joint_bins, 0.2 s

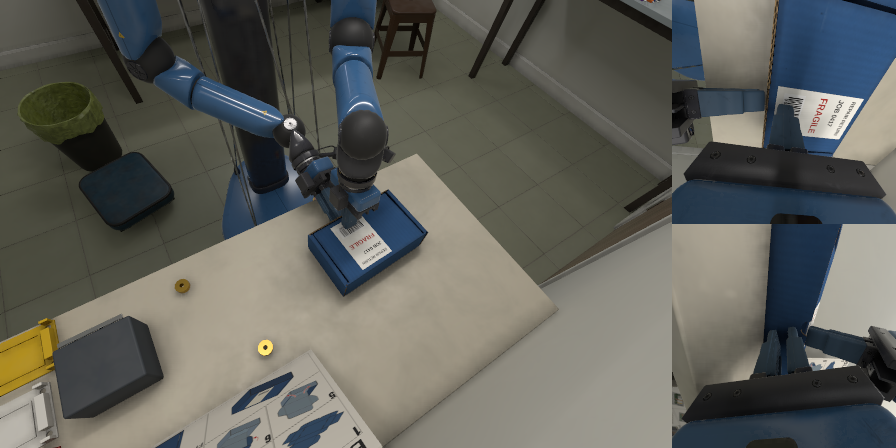R joints -44 -14 91 -75 -39 157, 471 -31 840, 94 5 -34, 30 35 89, 14. L joints -30 20 84 0 -98 -57, 514 -30 876, 9 -5 -99, 99 6 9, 0. Torso joints 720. Base. Camera 773 -260 1453, -40 30 -87, 51 86 6

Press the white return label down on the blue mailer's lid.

128 128 128 128 128 128 38 128 128 128 128 128 128 6 128 128 128 128
